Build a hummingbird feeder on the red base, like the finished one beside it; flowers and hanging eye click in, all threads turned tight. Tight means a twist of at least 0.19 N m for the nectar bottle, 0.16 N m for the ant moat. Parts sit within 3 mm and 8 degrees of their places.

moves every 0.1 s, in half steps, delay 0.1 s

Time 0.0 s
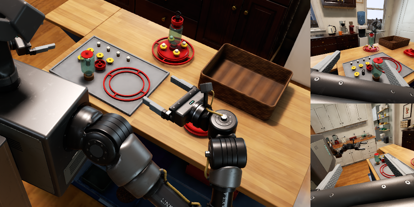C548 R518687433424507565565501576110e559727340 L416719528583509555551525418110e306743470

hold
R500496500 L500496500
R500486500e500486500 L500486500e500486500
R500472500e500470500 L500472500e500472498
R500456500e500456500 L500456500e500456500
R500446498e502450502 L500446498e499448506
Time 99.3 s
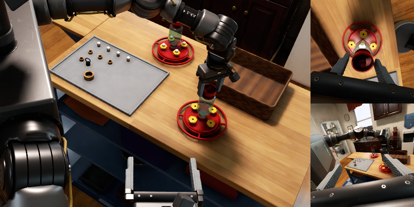C548 R518652350494507600600501506110e479692256 L566733478500600500410500456064e506644481

L498472500
L492450503500498500497
L465444520497494496500e471452580
L432458540497488492500e444460642
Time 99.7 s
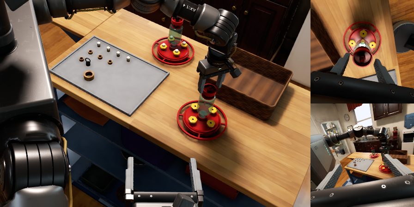C548 R518652350494507600600501506110e479692256 L565727478500600500410500456062e506640482

L403476560494484487496e412476684
L388494568491482483492e393490679
L377506572491480483500
L374510571489480484496
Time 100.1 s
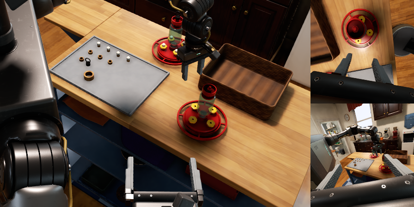C548 R518652351494508600600501506110e479692256 L547724489509600497416506446053e492635512

L376510566489480486500
L378512568489480486497
L380516568489480486500
L379522572487480484496
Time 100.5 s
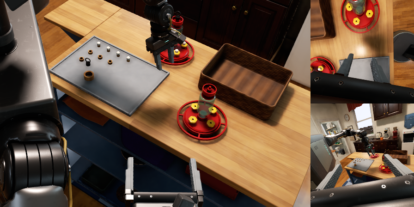C548 R518652350494507600600501506110e479692256 L524725502521598493425511435046e466637538

L380526570487480484500
L380530568487482486500
L383534565487482486500
L385538565485482486495
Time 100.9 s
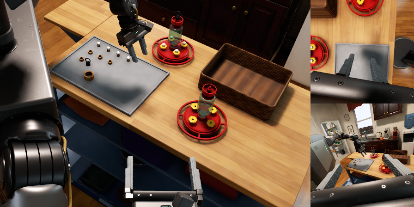C548 R518652350494507600600501506110e479692256 L501731516532594488435513425042e432645552

L387544564485482486500
L385548565485482486500
L386552567485482486500
L386552567483482487496
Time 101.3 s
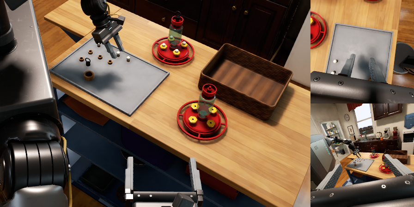C548 R518652350494507600600501506110e479692256 L479739528542589484446511417037e398650552

L389552564483482487500e394498462
L391552562483482487500e413496465
L399548558485484486500
L406542553486486488497
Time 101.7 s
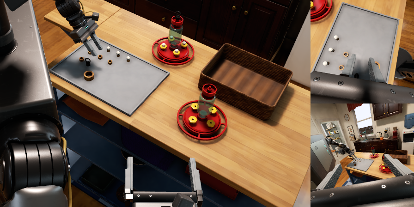C548 R518652350494507600600501506110e479692256 L458749541552583480457505410033e376650546

L426534543488490492500
L447524532493492495500e496492501
L473514517
hold
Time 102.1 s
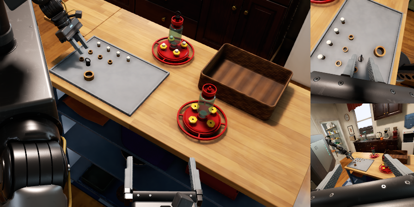C548 R518651350494508600600501506110e479692256 L444755549558579478463501407030e371649543

L502500500
hold
hold
L513520496498498500500
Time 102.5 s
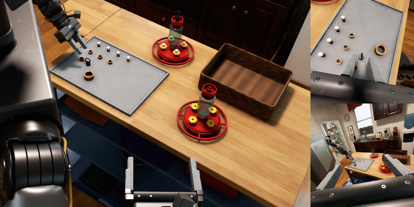C548 R518652350494507600600501506110e479692256 L443756549558579479463502407030e371648543

L525538490
L530552487496498501500
L525550490498498500500
L517540493
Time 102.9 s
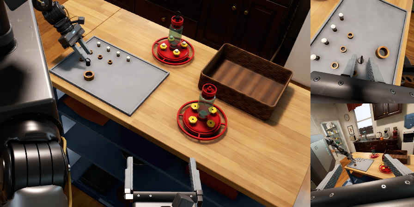C548 R518652350494507600600501506110e479692256 L448763547558578478465500406030e378651546

L508526497500498500470
L500512500
L498504500
hold
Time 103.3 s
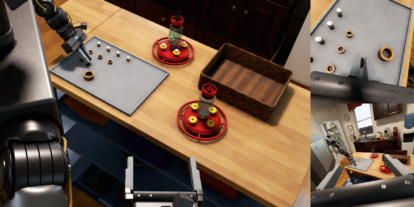C548 R518652350494507600600501506110e479692256 L449768547558578478465499406005e385654549

L502496498
L506476497
L513452492
L542442474500498500500
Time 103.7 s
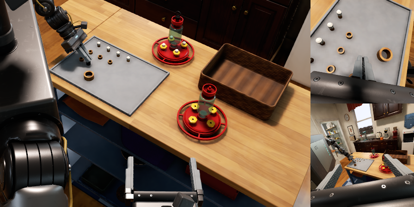C548 R518652350494508600600501506110e479692256 L450765546558578478466499406003e384654548

L573444455500496500500
L601448440500496500500
L611448436500494500500
L614448433
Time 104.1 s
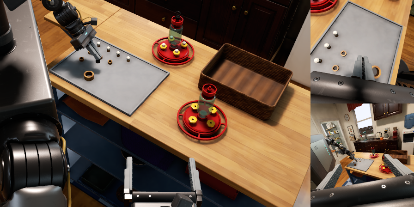C548 R518651350494507600600501506110e479692256 L461756539559578480468500405003e381651547

L612446432500494498500
L612446432500494498500
L612448430500494500500e584514518
L614450431500496500500e596516516
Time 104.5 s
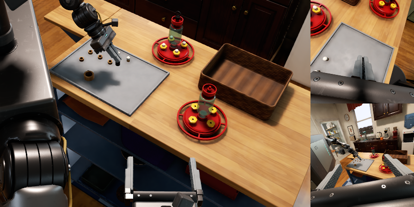C548 R518652350494507600600501506110e479692256 L486744525560578482472500404003e393653551

L614452431498494500500
L614452433500494500500
L614454431500494500500
L612456432500494500500
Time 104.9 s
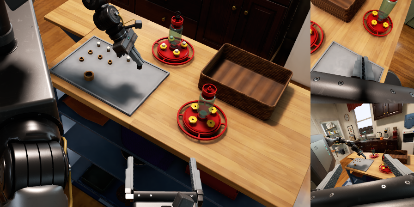C548 R518652350494508600600501506110e479692256 L508735511560578484475499403003e413656553

L616456429500494500500
L616458431500494500500e645478469
L616460431500494500500
L614460431500494500500
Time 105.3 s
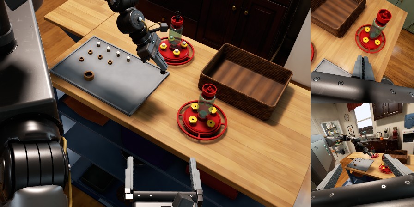C548 R518652350494508600600501506110e479692256 L530727498561578486479499402003e440654550

L612460432502494500500
L604462435
L595466441500496500500
L573474455500496500500
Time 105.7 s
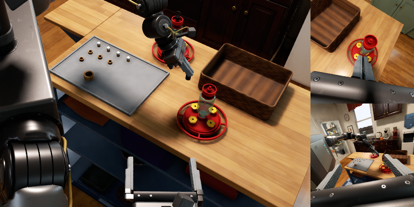C548 R518652350494507600600501506110e479692256 L551719485561578489482500402003e465649539

L555480466
L529488483
hold
hold
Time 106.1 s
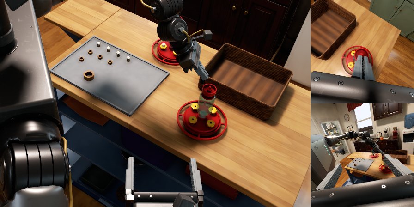C548 R518652350494507600600501506110e479692256 L561716479561578490484500401003e476647530

L498500500
hold
L508502499
L522506496
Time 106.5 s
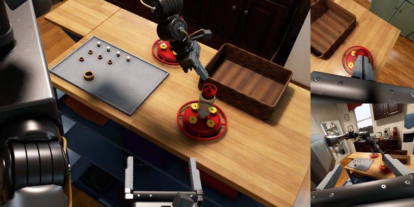C548 R518652350494507600600501506110e479692256 L561716479561578490484500401003e476647530

L531508493500502500500
L533510492500504500500
L528510495
L518510497
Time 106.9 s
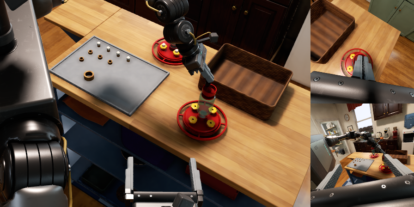C548 R518652350494507600600501506110e479692256 L567718478561578489482500402003e479648528

L508510499
L502512500e504500497
L500514500
L500518500
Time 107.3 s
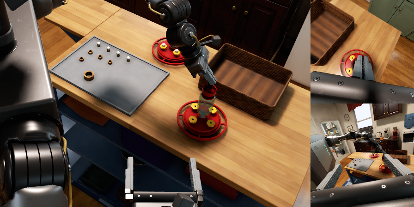C548 R518652350494507600600501506110e479692256 L568720477561578488482500402003e481649526

L500520500
L498522500
L498526500
L498534502
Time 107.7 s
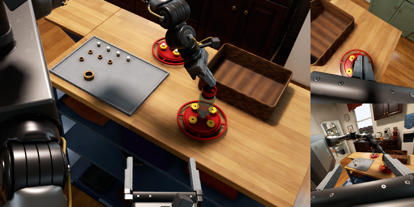C548 R518651350494507600600501506110e479692256 L568722477562577489482500402003e481651526

L498536502
L500536502
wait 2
L500518502
L498504500501502506517
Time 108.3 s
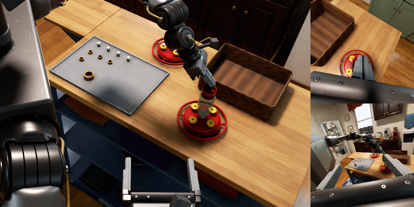C548 R517651350494507600600501506110e479692256 L568722477563577489482500402003e481652526

L500502500
hold
L498500500
L496496499
